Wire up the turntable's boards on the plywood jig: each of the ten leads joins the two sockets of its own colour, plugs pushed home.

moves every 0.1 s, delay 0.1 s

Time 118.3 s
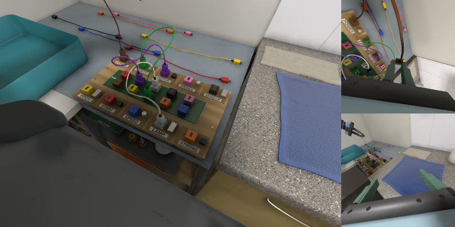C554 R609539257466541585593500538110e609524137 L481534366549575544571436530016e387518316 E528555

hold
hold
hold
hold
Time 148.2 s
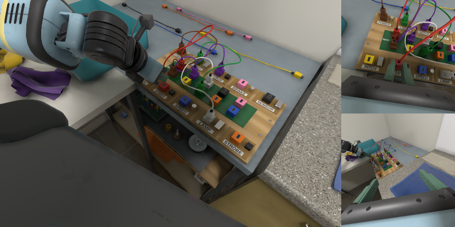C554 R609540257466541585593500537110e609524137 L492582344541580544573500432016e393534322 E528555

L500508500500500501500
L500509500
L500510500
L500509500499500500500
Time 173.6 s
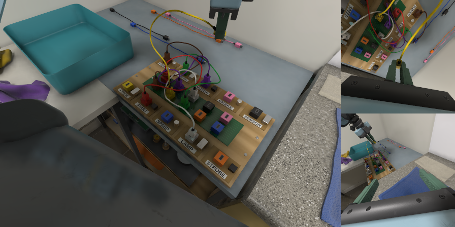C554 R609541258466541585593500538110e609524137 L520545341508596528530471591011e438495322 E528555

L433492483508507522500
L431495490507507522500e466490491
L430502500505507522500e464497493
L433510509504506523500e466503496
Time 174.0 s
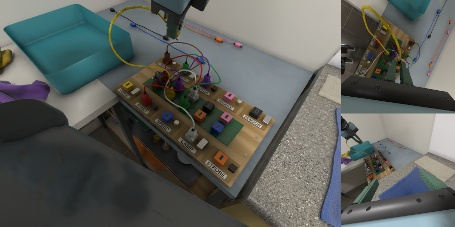C554 R609541258466541585593500538110e609524137 L492542334483590540549473583011e423491319 E528555

L440524517504506523500
L451536521504506523500
L463549520503505522500
L476554516502504520500e514521515
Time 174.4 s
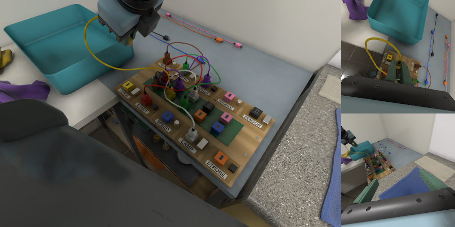C554 R609541258466541585593500537110e609524137 L468554341458578547563487576011e416498321 E528555

L487550510501504516500e520518514
L494539506500503510500e518515511
L497529503500501505500
L498522501
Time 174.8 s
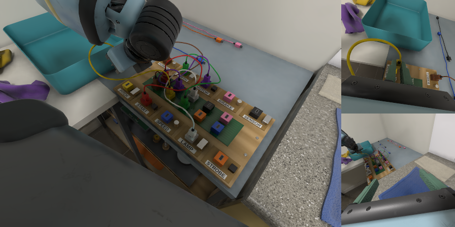C554 R609541258466541585593500537110e609524137 L462573345446567550568500573011e424504326 E528555

L499518500
L500517500
L500515501
L500511501
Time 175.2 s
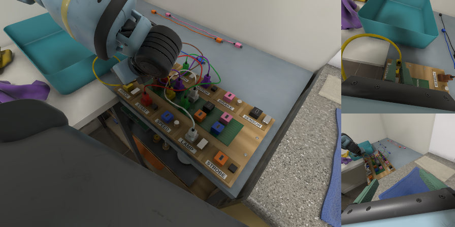C554 R609541258466541585593500537110e609524137 L462580345445566551568500573011e425508328 E528555

hold
hold
L500500500
hold
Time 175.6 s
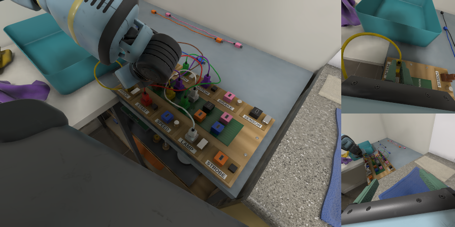C554 R609541258466541585593500537110e609524137 L462583346445567550568500574011e426509328 E528555

hold
L500502499
L500505499501500500500
L500507499
L500508499501500500500
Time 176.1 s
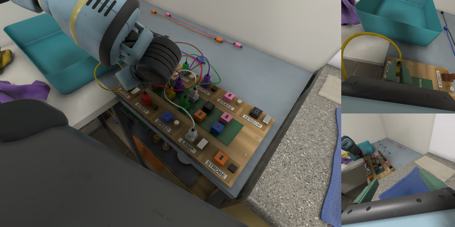C554 R609541258466541585593500537110e609524137 L462584345445566551568500574011e426510329 E528555

L500509499
L500509500
L500510500e505502501
L500515501499500498500
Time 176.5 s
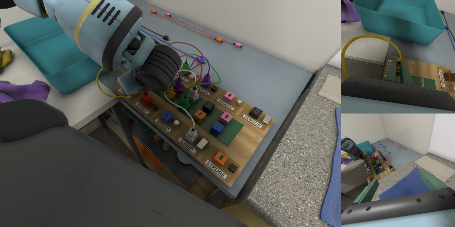C554 R609541258466541585593500537110e609524137 L462587345444565552568499574011e428512330 E528555

L500518501497500497500
L500521501
L499522501
L500501503500500500500
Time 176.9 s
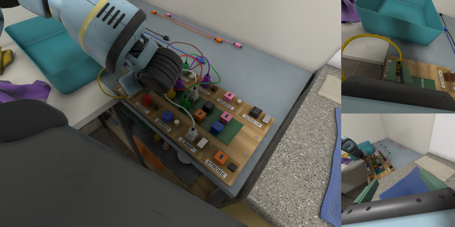C554 R609541258466541585593500537110e609525138 L462587346443563553567498574012e430512331 E528555

hold
hold
hold
R500500499 L500500499
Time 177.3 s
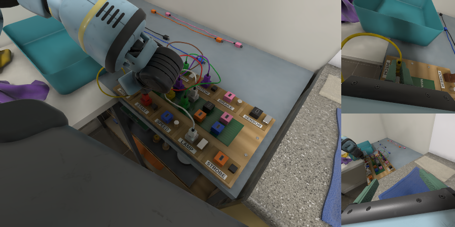C554 R609540258466541585593500537110e609524137 L462587346443563553567498574011e429512330 E528555

hold
hold
L499499501499500499500
L499499501498500498500
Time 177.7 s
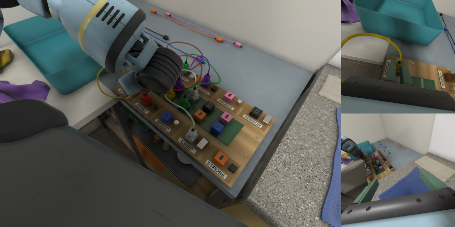C554 R609541258466541585593500537110e609524137 L462587346444564553567499574011e429512330 E528555

L499500500498500498500
L500502500
L500503500
L500504500
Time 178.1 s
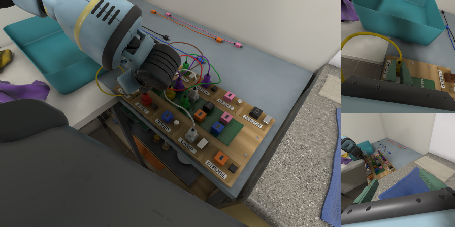C554 R609541258466541585593500537110e609524137 L462587346445566552567498574011e427512330 E528555

hold
hold
L500502500
L499500500
L499499500
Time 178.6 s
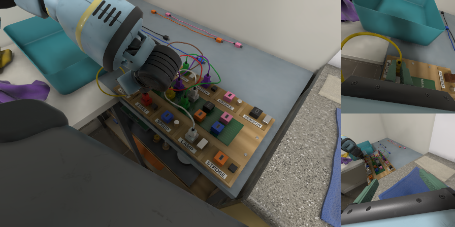C554 R609541258466541585593500537110e609524137 L462587346445565552567498574011e427512329 E528555

hold
L499501499
L499503500
L500504500
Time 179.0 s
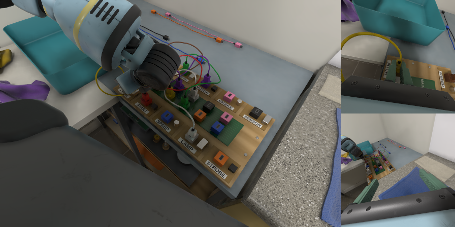C554 R609541258466541585593500537110e609524137 L462587345445566551567499574011e427512329 E528555

hold
hold
L500503500
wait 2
L500504500
L500506500499501499500
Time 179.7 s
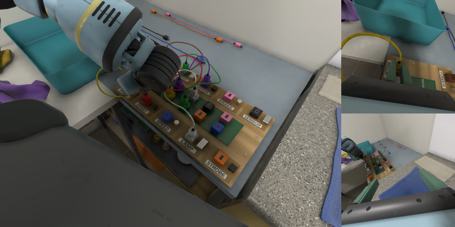C554 R609541258466541585593500537110e609524137 L462587345445565552567498574011e428512330 E528555

L500508500
L500511500498500498500
L500512500497500498500
L499514500
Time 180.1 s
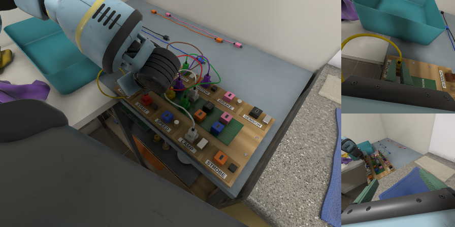C554 R609541258466541585593500537110e609524137 L462588346445565552567498574011e428513330 E528555

L499515500
L500512500497500498500
L500513500
hold
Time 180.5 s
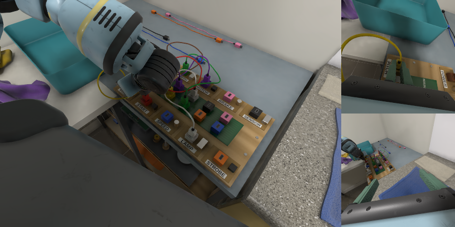C554 R609541258466541585593500537110e609524137 L462589346445565552568498574011e427514331 E528555

hold
L500508500498500499500e501499500
L500504500499500500500
L500502500
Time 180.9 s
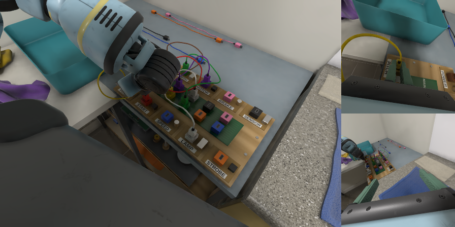C554 R609541258466541585593500537110e609524137 L462589346445565552567498574011e428513330 E528555

L500501500499500499517
hold
hold
L500500500
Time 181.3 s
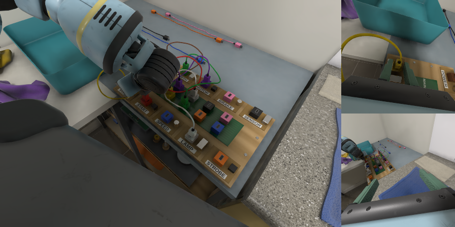C554 R609541258466541585593500537110e609524137 L461590345445566551567498574028e428513330 E528555

L500499500499500499500
L500493501495500495500
L501486503490500490500
L502479504484500484500
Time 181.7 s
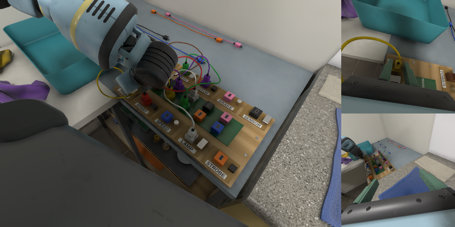C554 R609541258466541585593500537110e609524137 L462587346451574546567499574028e421511328 E528555

L503475504480500479500
L503475504478499477500e449512486
L502475504478498477500
L503471506479496478500
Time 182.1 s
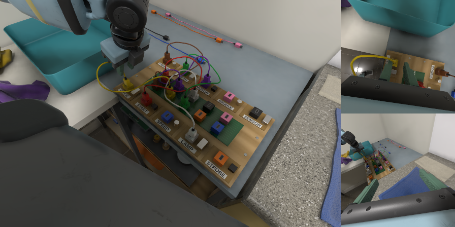C554 R609541258466541585593500537110e609524137 L463577347475594523566499575028e405513324 E528555

L505462508482494480500
L507453511489492487500
L508446514495491494500e510482499
L509445516502491498500e516475499
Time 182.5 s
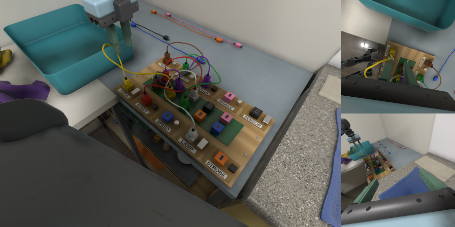C554 R609541258466541585593500537110e609524137 L466556352500600500557500582028e398512320 E528555

L508450517510492501500e516475498
L507457520520492503500
L506464523527493505519e511487499
L505476528529495506500
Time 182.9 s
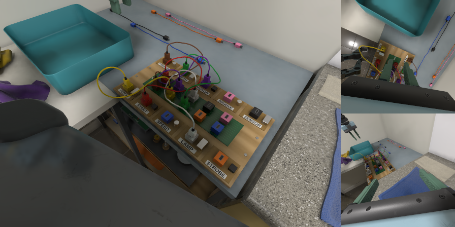C554 R609541258466541585593500537110e609524137 L469537361495597526548480586028e404503319 E528555

L504488531528496506500
L502500526520498504500
L501508517510500502500
L500508508504500501500
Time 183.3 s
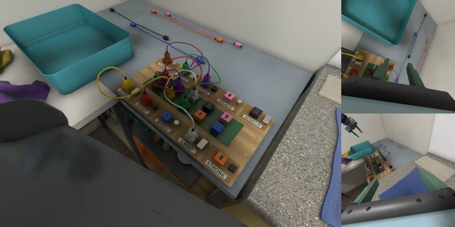C554 R609541258466541585593500537110e609524137 L470535372487585552547459578047e406503320 E528555

hold
hold
hold
B500504493
